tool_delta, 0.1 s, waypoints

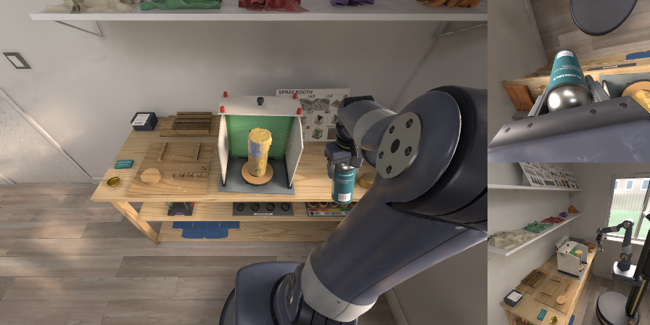R 319 473 376, 23 97 -4, -97 23 -10, 65. Base. Head 0 49. Camera 786, 0 75 66, 100 0 0

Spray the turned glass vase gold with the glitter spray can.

R515528497500503511490 B499500500 E502501
